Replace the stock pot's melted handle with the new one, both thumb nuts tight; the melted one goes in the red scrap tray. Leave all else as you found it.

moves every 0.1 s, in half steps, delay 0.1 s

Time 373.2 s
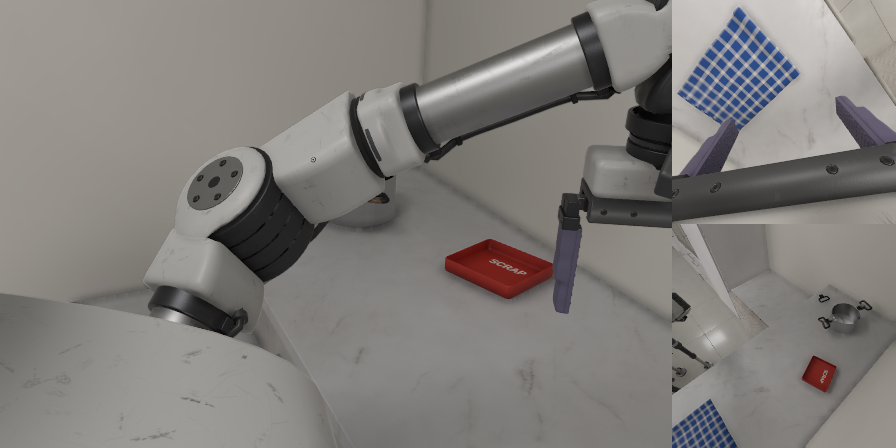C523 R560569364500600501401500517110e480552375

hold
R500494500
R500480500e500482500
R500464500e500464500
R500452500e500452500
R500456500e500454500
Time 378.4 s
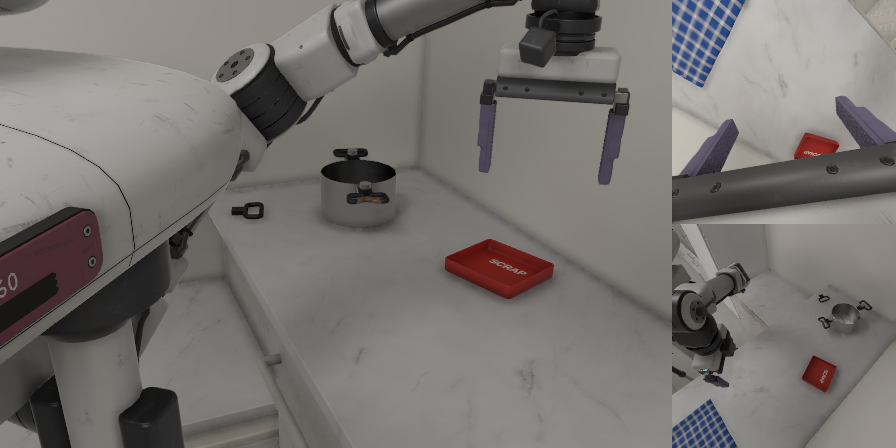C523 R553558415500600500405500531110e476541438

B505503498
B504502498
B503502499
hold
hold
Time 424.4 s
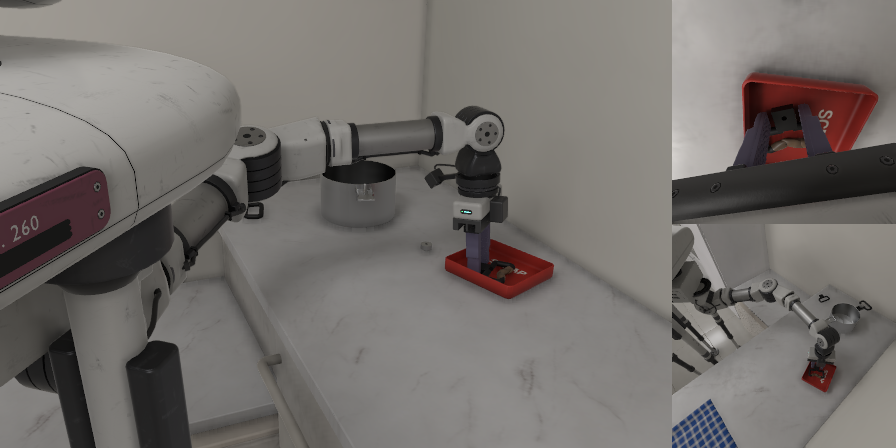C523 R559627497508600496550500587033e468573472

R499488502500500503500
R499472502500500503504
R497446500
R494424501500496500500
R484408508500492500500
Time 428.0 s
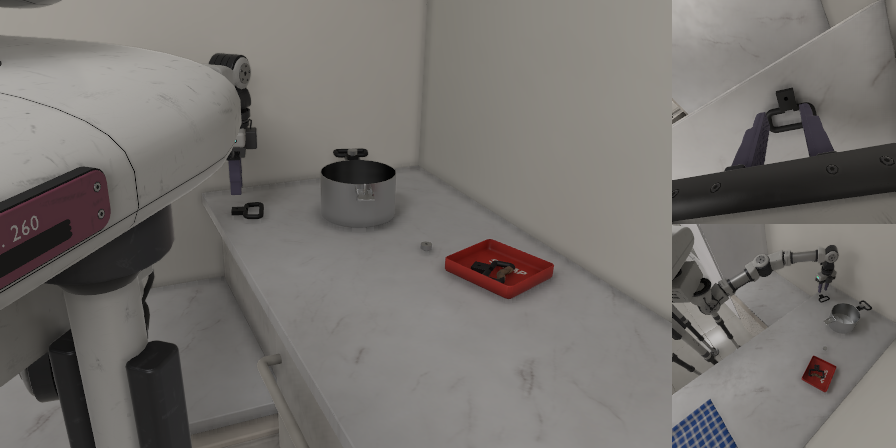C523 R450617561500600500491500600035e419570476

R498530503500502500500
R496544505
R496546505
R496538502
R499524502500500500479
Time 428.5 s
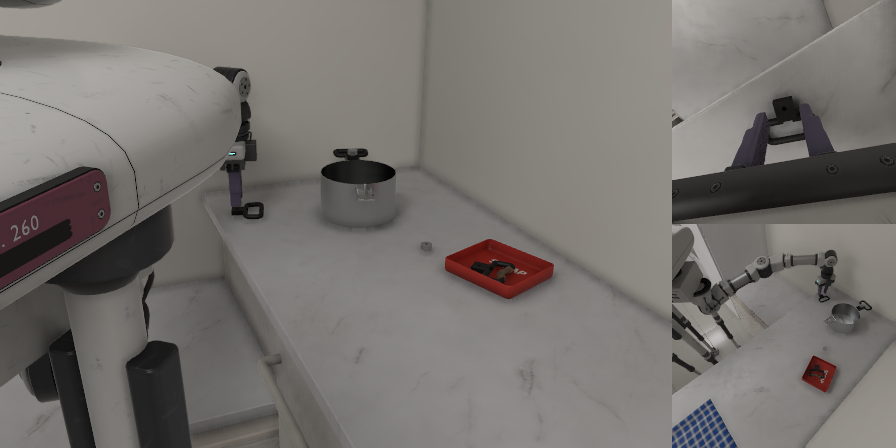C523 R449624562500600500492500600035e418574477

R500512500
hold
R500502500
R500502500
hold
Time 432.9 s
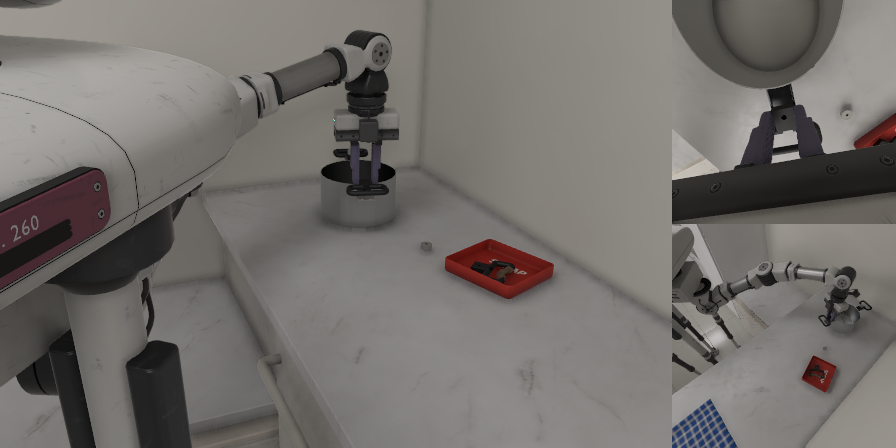C523 R512604536500600500600500508023e448564475

R500510500
R500510500
R500510500
R500510500
R500510500
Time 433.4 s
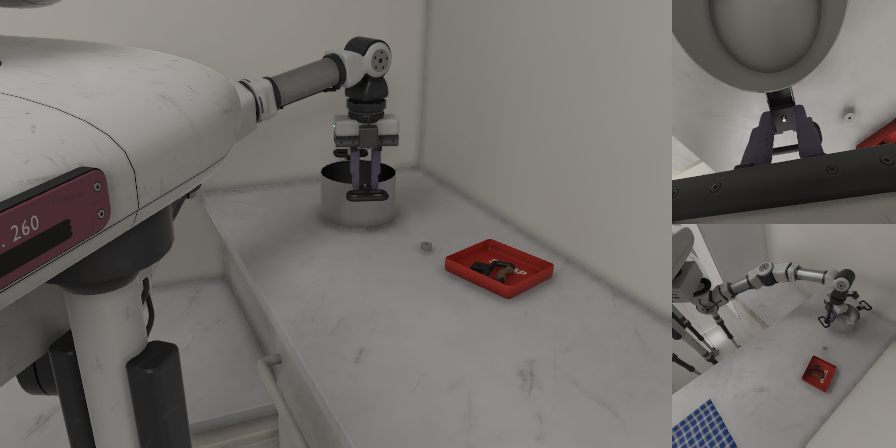C523 R512606536500600500600500508023e447565475

R500510500
hold
R500500500
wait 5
R500500500500500500510
R500500500500500500507
hold
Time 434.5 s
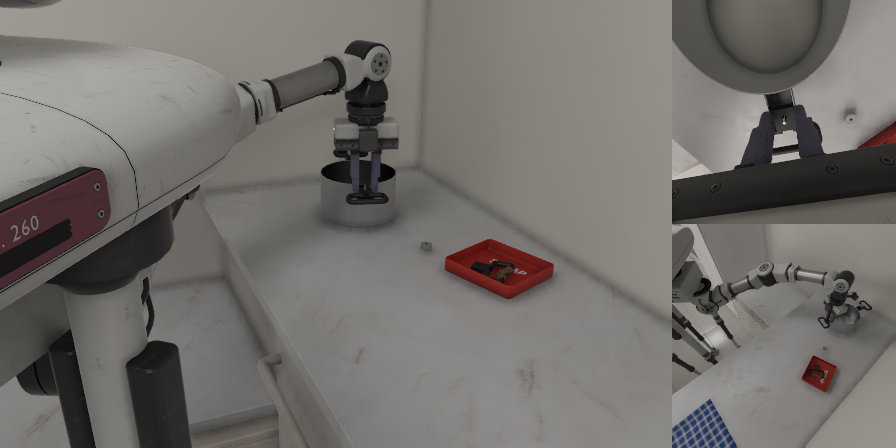C523 R512607536500600500600500508023e446566476

hold
hold
hold
R500496500
R500484500
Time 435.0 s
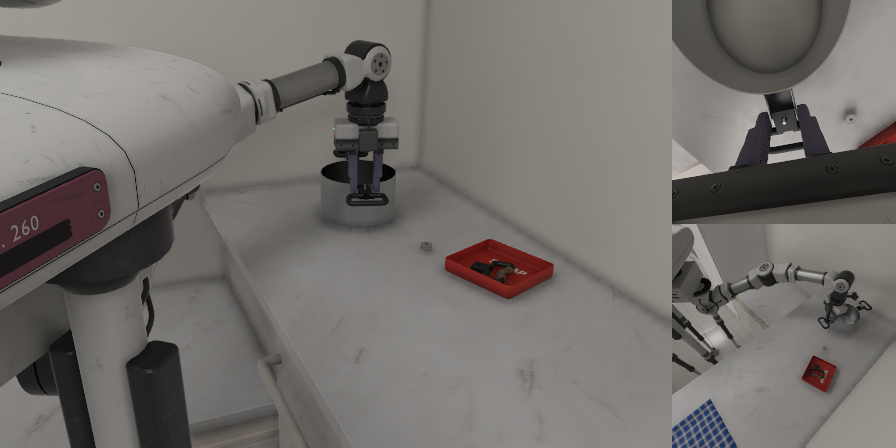C523 R512607536500600500600500508030e446566476

R501468498500498500504
R505458496500494500500
R514456491500486500500
R534468480500476500500
R554484467500470500500
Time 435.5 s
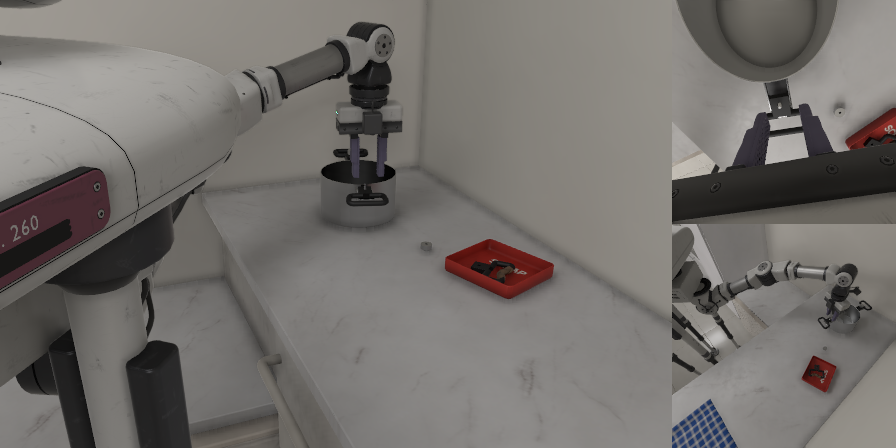C523 R514599534500600500599500515034e450563474

R572500456499464502500
R577510452499460502500
R575524456500458500500
R563536462500458500500
R550550469500458500500
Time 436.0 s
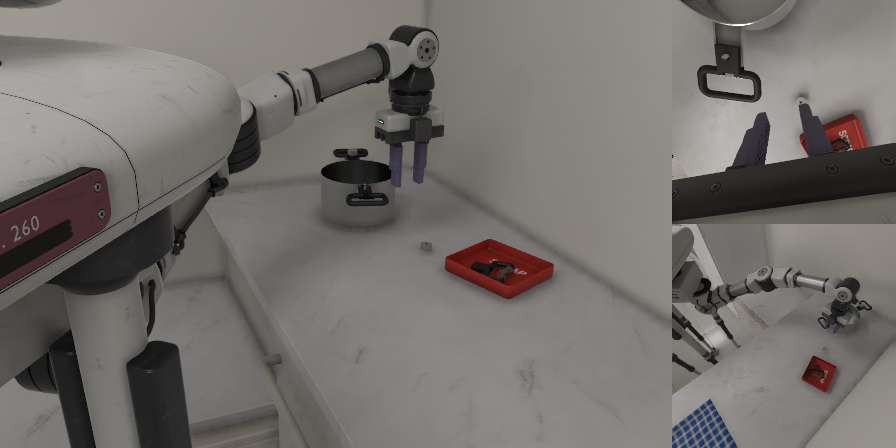C523 R532601524500600500588500547034e460562471

R541562475500460500500
R526568485500462500500
R516564492500466500500
R507550498500474500500
R501534498500482500500
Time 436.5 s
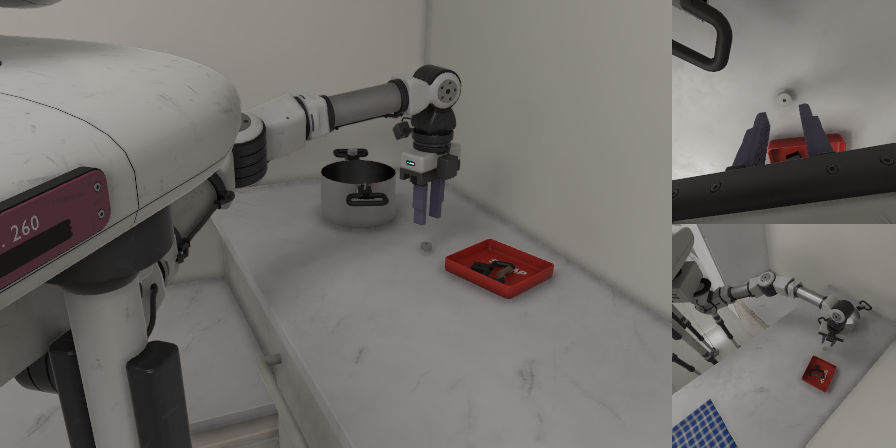C523 R540616519500600500568500573034e463568472

R498516499
R500506500
hold
hold
R500512500
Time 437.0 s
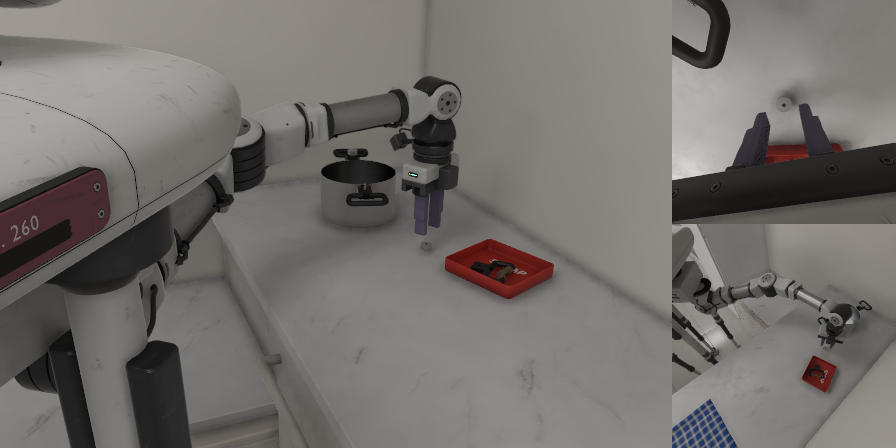C523 R540620519500600500564500577034e462570473

R500526500
R499536502
R499536502500498500500
R500528500
R500518500
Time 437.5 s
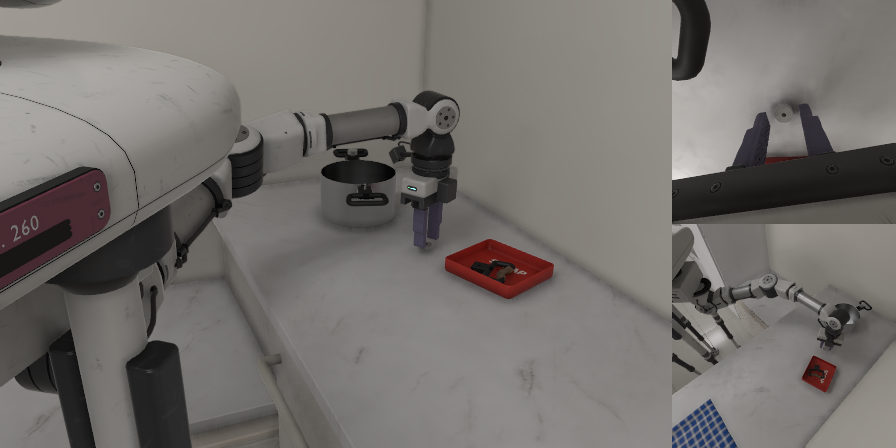C523 R540627519500600500563500577034e461572474

R500508500
hold
hold
R500500500500500500478
hold
R500502500
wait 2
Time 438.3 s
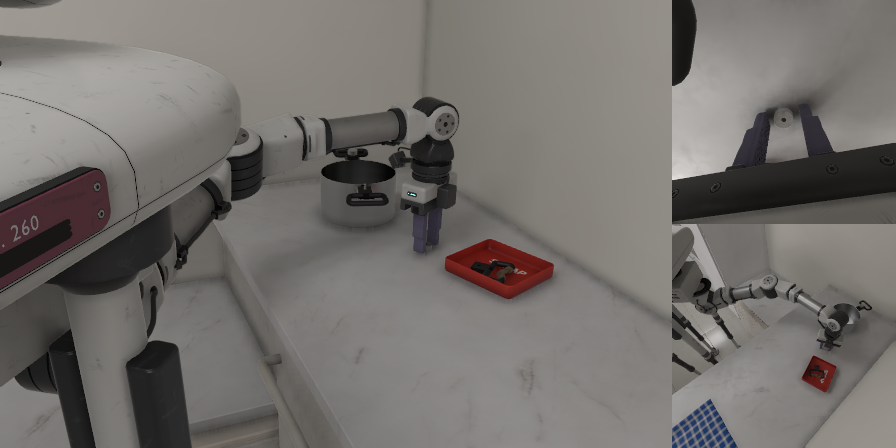C523 R540628519500600500563500577034e461574475

hold
hold
hold
hold
R500500500500500500490
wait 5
R500484500500492500500
R500468500500482500500
R496444502500470500500
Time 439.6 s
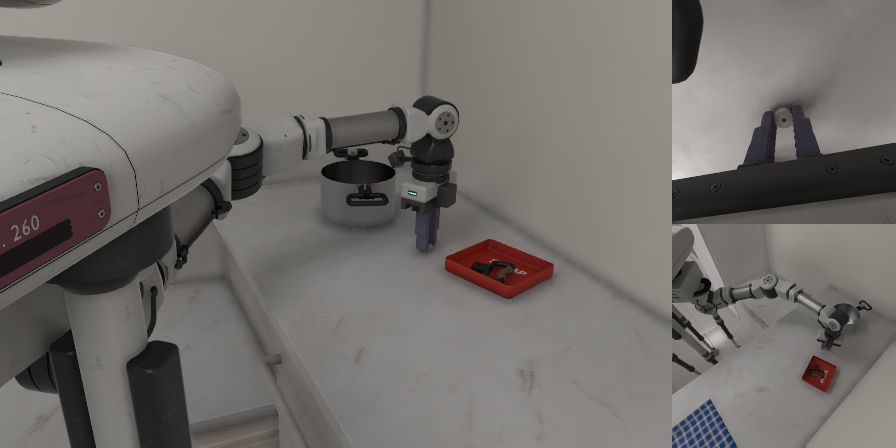C523 R540627519500600500561500580019e461573474

R491430506500462500500
R478418513500454500500
R465418521500448500500
R449422532500446500500
R437432538500446500500
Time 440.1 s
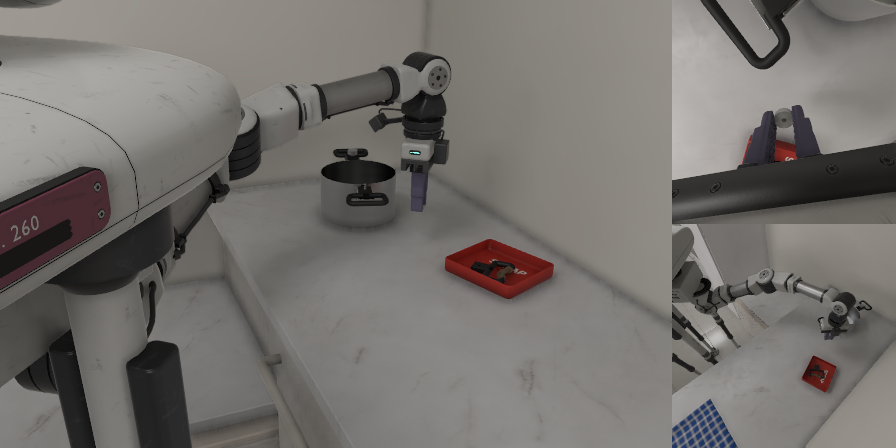C523 R534608522500600500526500596019e461565472

R427442546500446500500
R422452549500446500500
R431466544498450499500
R444480536499456502500
R465496524499466502500
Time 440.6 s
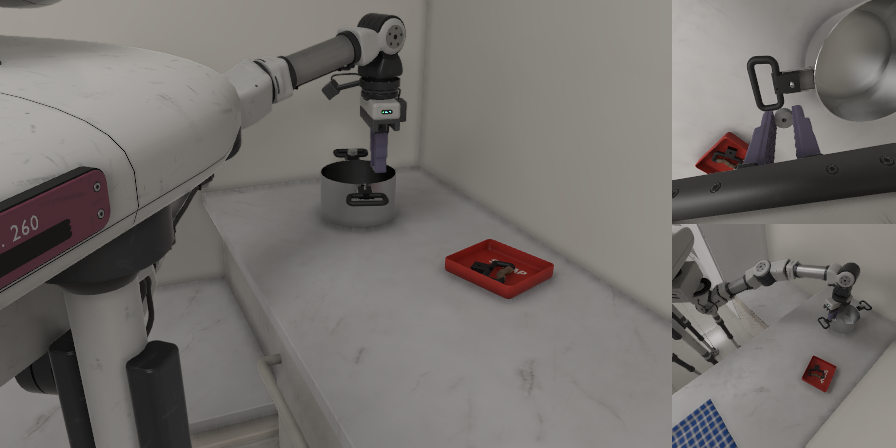C523 R517596533501600500480500598019e454559472

R482510511500474500500
R492512504500486500500
hold
hold
hold
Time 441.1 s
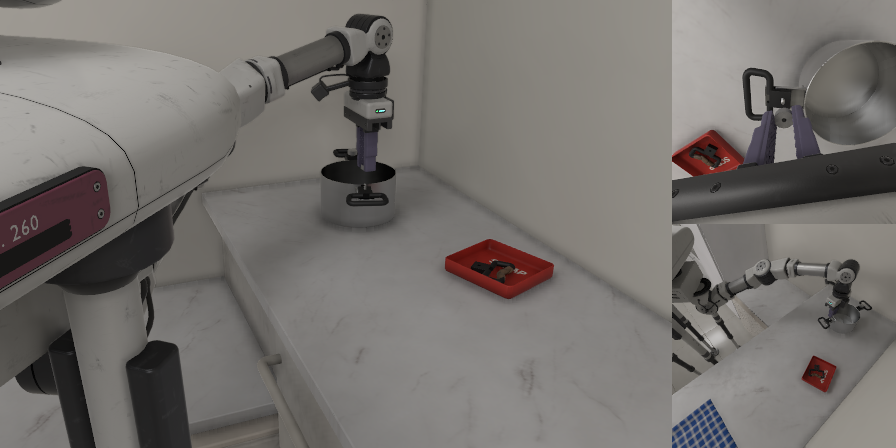C523 R513597536500600500465500594019e452559472

hold
R500504500
R500508500
R498510499
R498510499
R498510499
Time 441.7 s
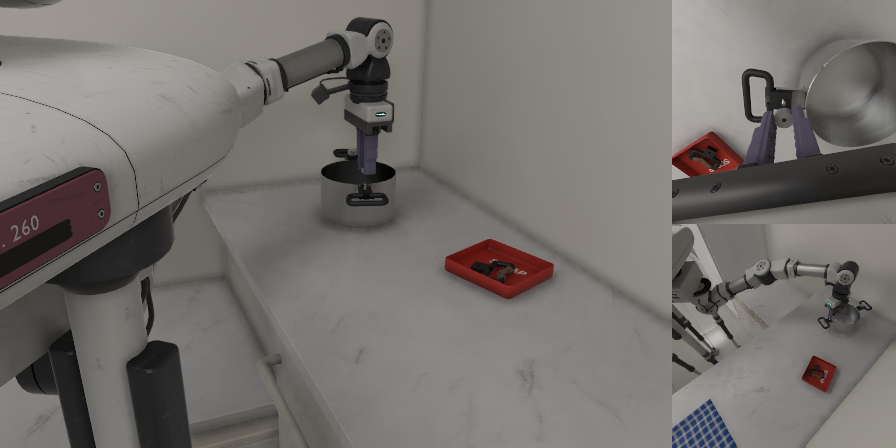C523 R513598536500600500466500594019e451559472

R498512499
R498512499
R497510500
R500510500
R500510500
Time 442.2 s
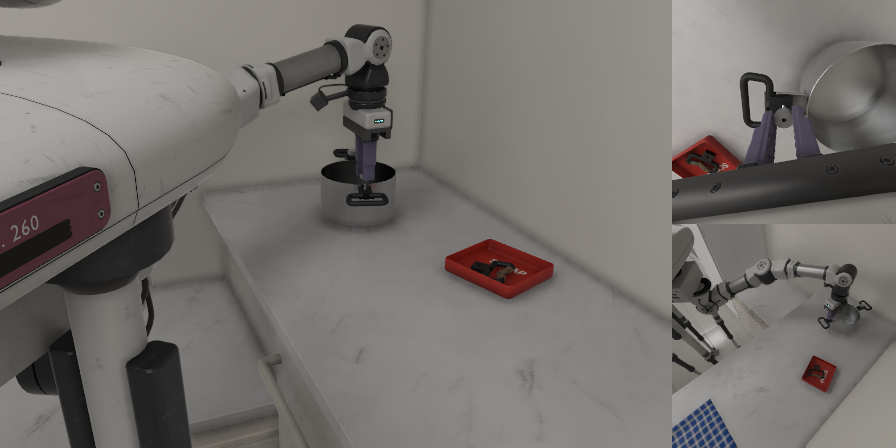C523 R512601536500600500466500594019e449560473

R500510500
R499510502
R500512500
R500512500
R500500500
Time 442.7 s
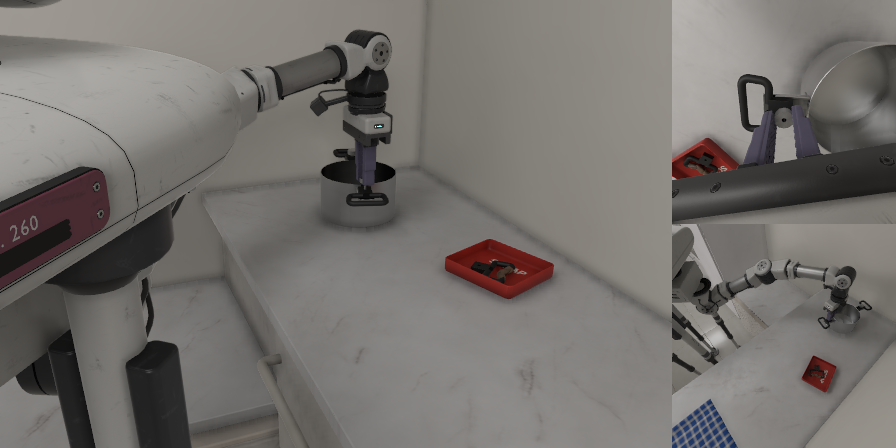C523 R512604535500600500466500594019e448561474

R500492500
hold
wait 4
R500498500
hold
R498498499
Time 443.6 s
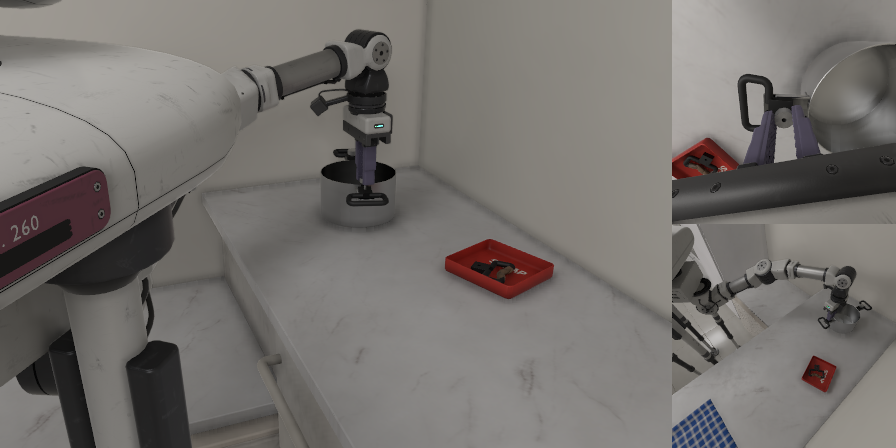C523 R512603535500600500466500594019e448561474

R498500499
R498504499
R500508500
R500510500
R500500500
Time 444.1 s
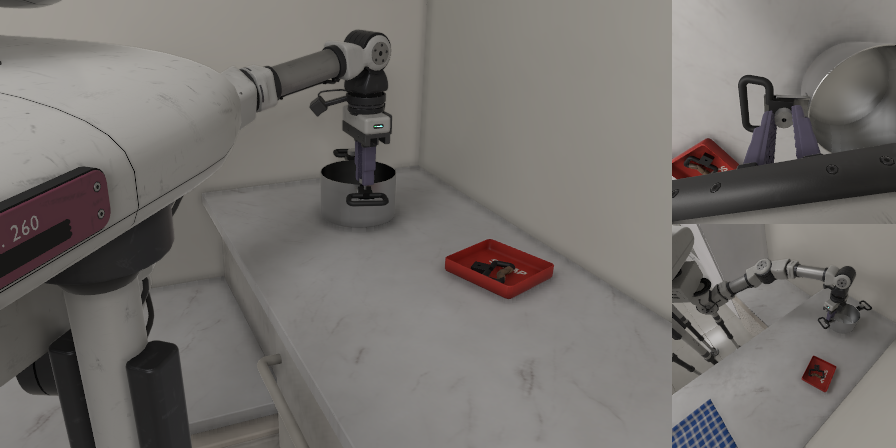C523 R512603535500600500466500594019e448561474

hold
hold
hold
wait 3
R500498500
hold
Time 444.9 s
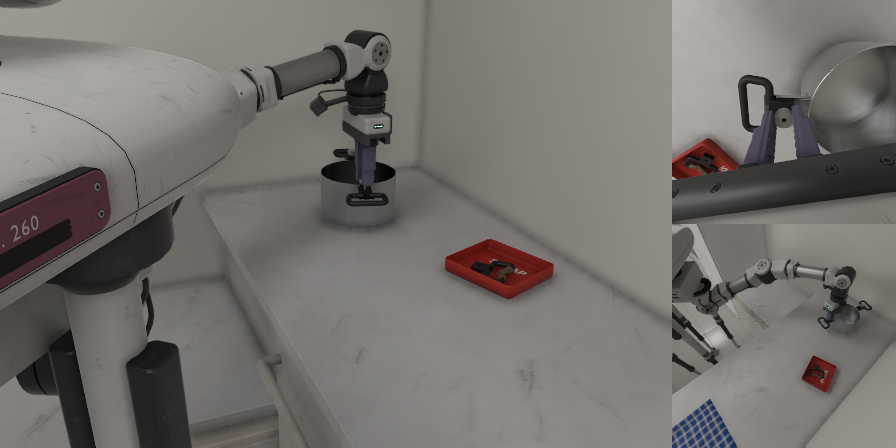C523 R512603535500600500466500594019e448561474

R502498501
R503500502
R502504501
R500508500
R500510500
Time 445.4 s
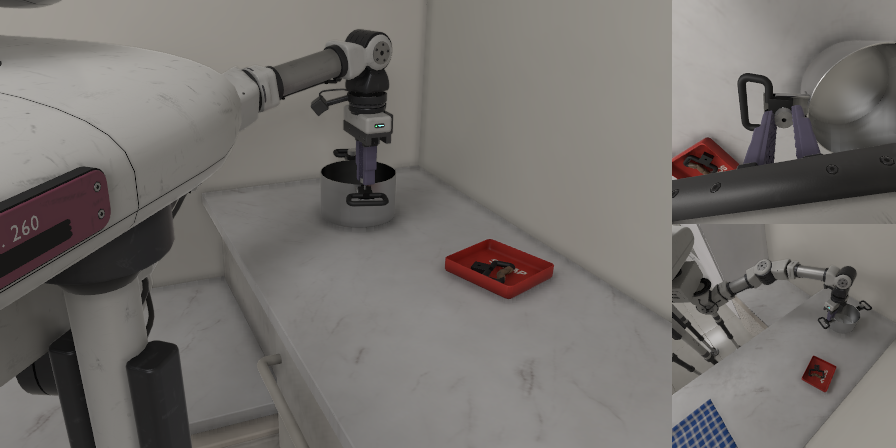C523 R513603536500600500466500594019e449561474

R500500500
hold
hold
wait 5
R499498502
hold
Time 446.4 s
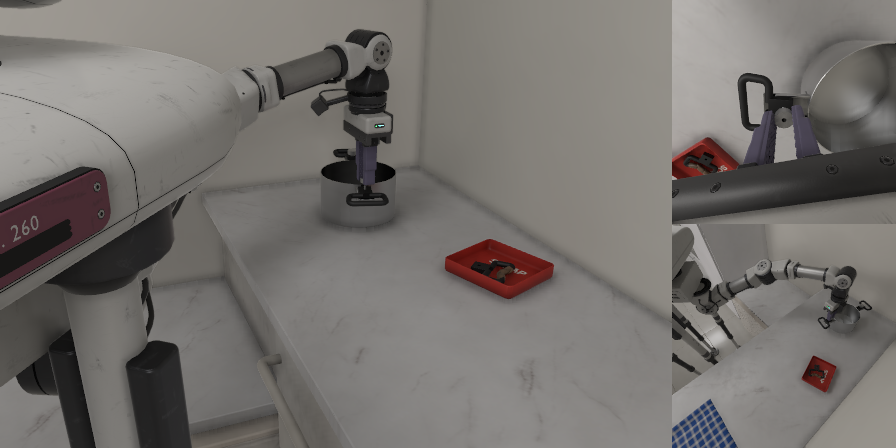C523 R513603535500600500466500594019e449561474

R497500500
R498504499
R500508500
R500510500
R500512500
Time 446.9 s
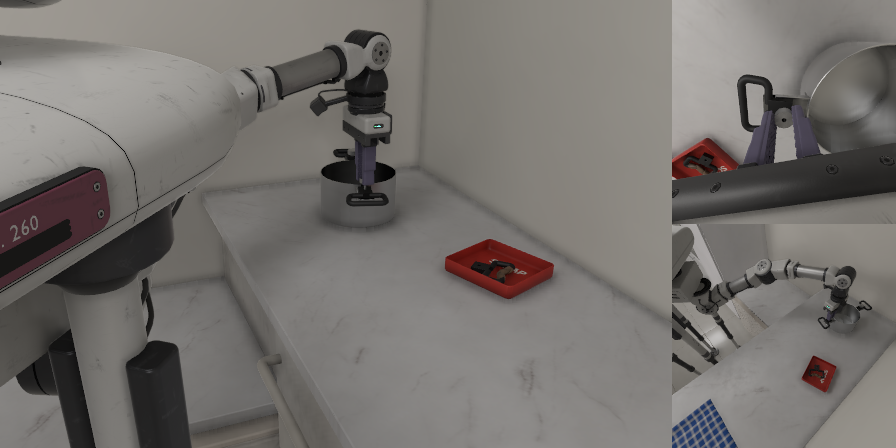C523 R512603536500600500466500594019e448561474

R499510502
R502508501
R500500500
hold
hold
hold
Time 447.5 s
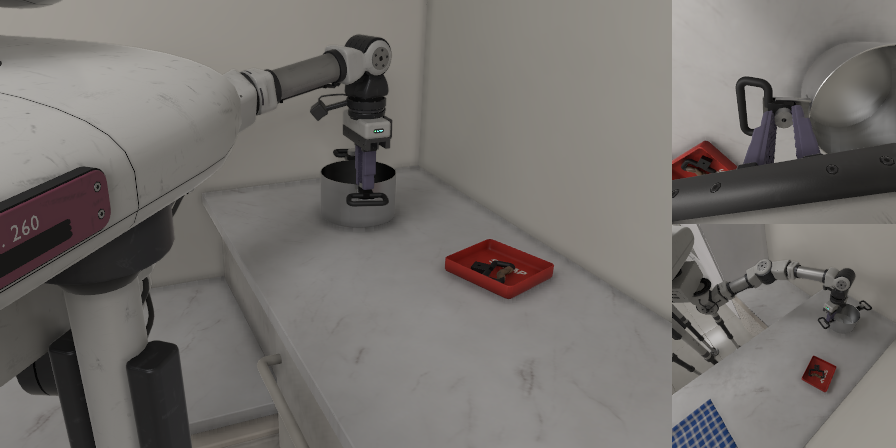C523 R512605535500600500466500594019e447562474

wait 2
R500500503500540500500
R500500503500584500500
R500500503501610498500
R499500502501616498500
R499500502501618498500
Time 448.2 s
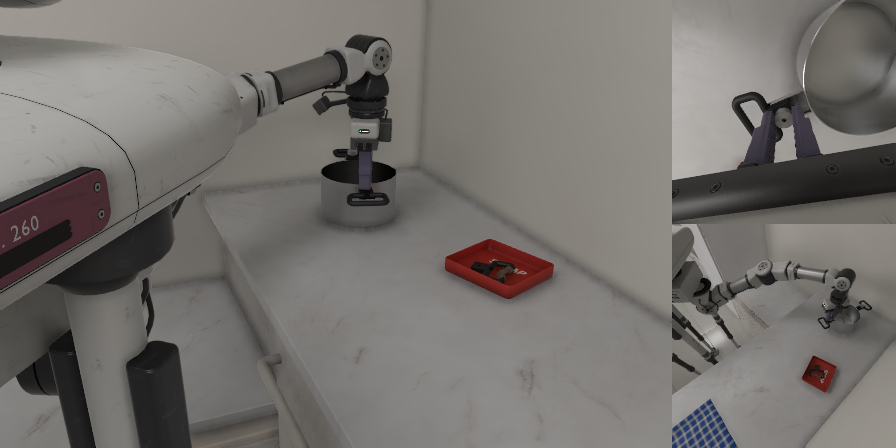C523 R513605536500600500522500598019e448563474

R499500502501620498500
R499500502501620498500
R499500502501618498500
R499500502501618498500
R499500502501618498500
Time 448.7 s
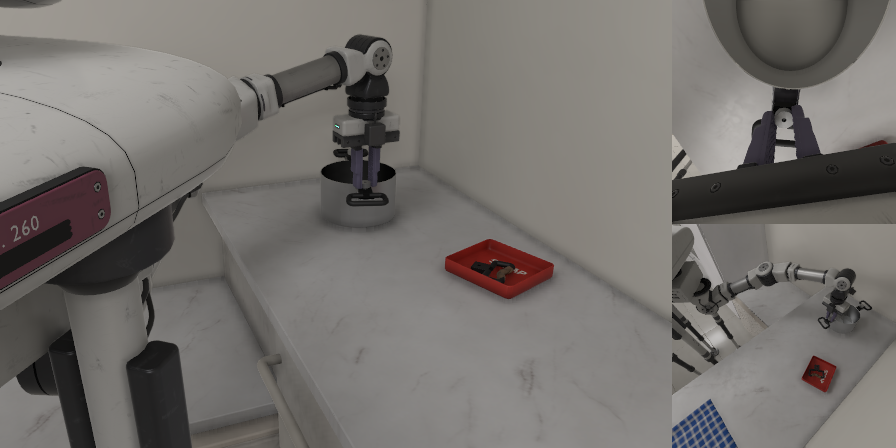C523 R512605536499600500595501530019e448564475

R499500502501618498500
R500500503500618497500
R502500501500618497500
R502500501501618498500
R500502500501620498500
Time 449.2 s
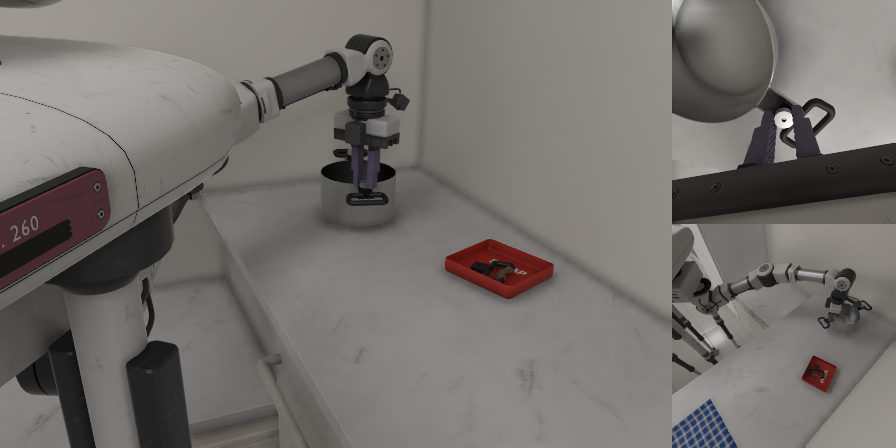C523 R513605536499600500574501433019e448566475

R499500502500620497500
R499500502500618497500
R499500502498618499500
R499502502498618499500
R500502500500618497500
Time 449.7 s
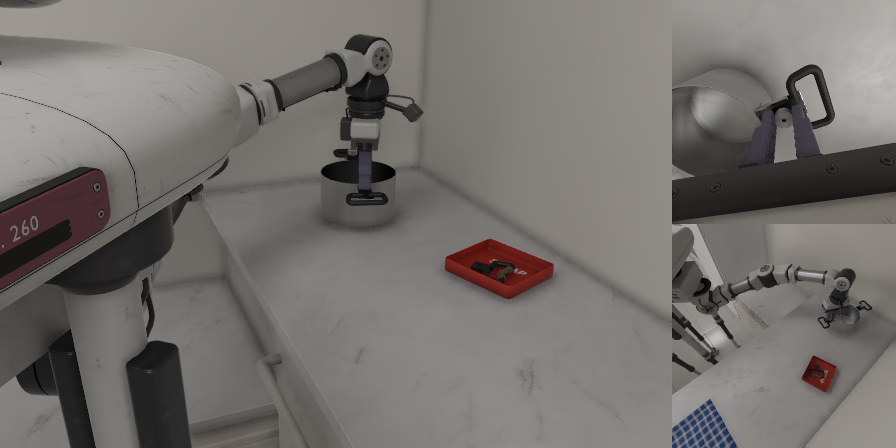C523 R513605536500600500479500402019e448567476

R499502502501618498500
R499502502500618500500
R499502502500618500500
R499502502500620500500
R499500502500620500500
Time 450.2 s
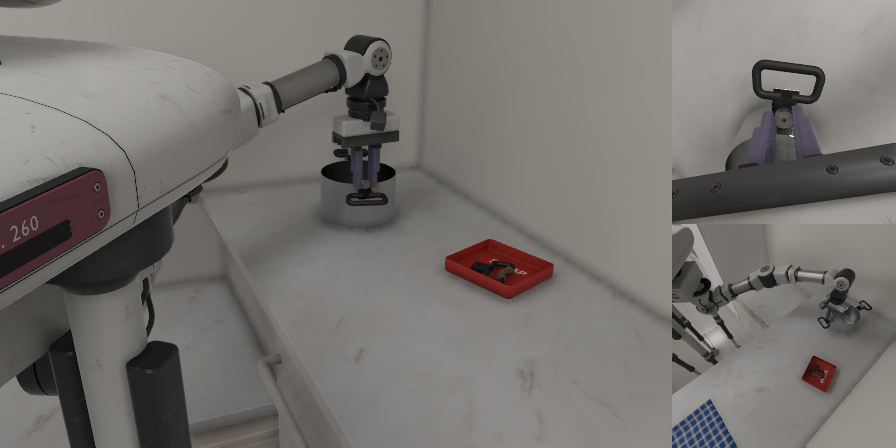C523 R512605535500600500405500469019e447568476

R500500503500618500500
R500502503500614500500
R500502503500602500511
R499502502500566500500
R499502502500528500500
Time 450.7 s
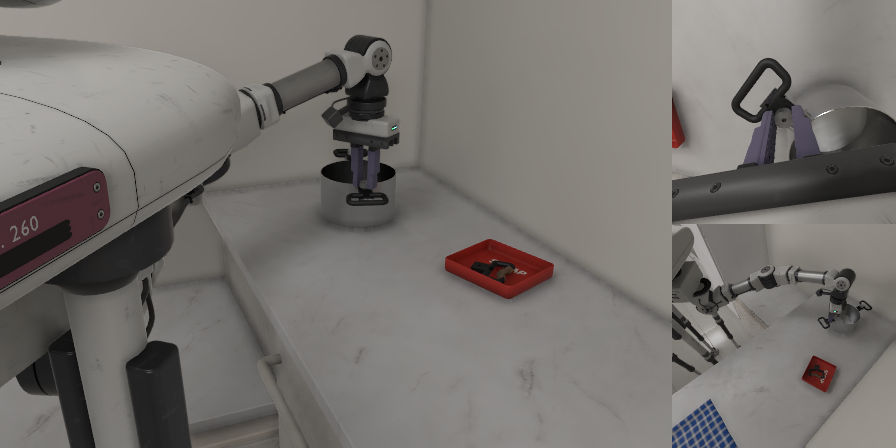C523 R512605535500600500420500560019e448569476

hold
R500500500500502500500
hold
hold
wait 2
R501500498500458500500
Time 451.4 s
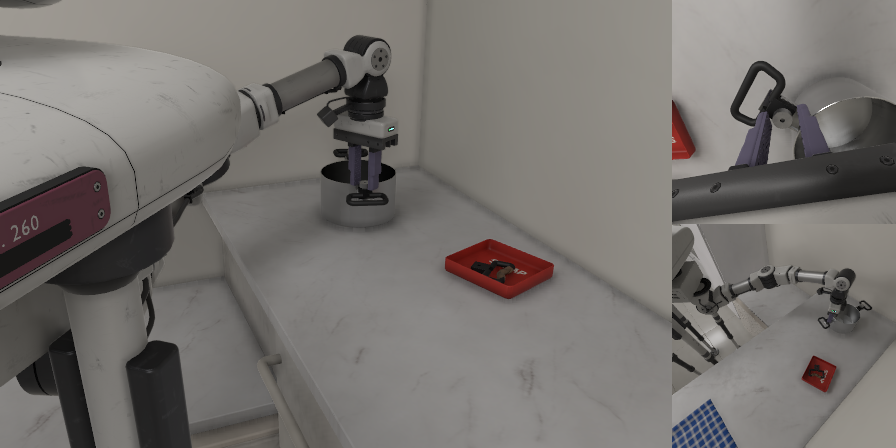C523 R512605536500600500424500565030e448569477

R501500498500416500500
R500500500500390500500
R500500500500386500500
R500500500498382499500
R500500500498382499500
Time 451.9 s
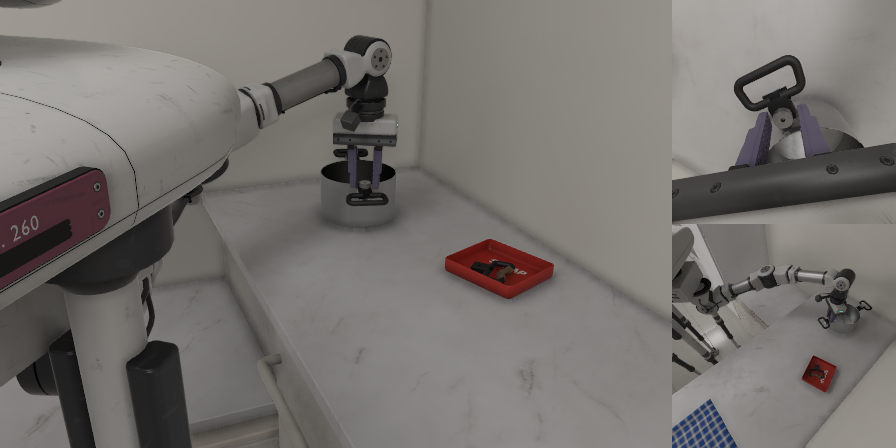C523 R512605536500600500400500503030e447569476

R500500500500382500500
R500498500499382502500
R500498500499380502500
R500500500500380500500
R502502501500382500500
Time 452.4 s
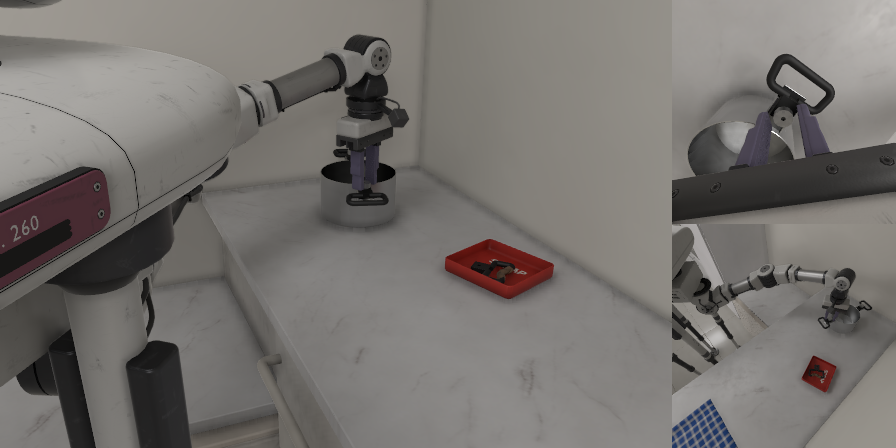C523 R512605536500600500447500415030e448568476

R500500500500382500500
R501500498500382500500
R500500500500382500500
R500500500500382500500
R500498500500382500500
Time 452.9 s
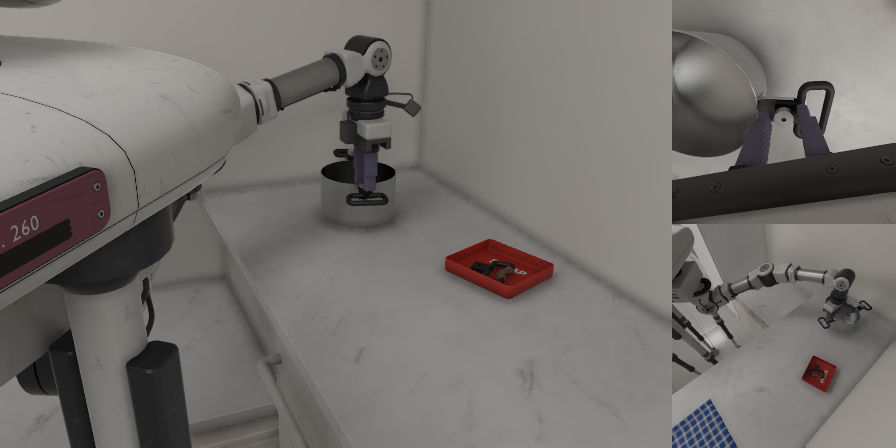C523 R512605536500600500546500411030e447567476

R500498500498382499500
R500500500498380499500
R500502500499380502500
R500500500499382502500
R500498500500382500500
